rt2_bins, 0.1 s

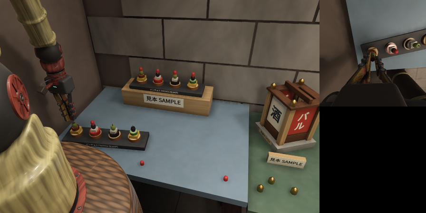R 484 358 124, 0 1 -100, 1 -100 -1, 12. Base. Camera -76 -282 685, 75 32 -58, 36 -93 -5

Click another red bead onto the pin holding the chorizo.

0 128 128 125 128 128 128 241 128 128 128
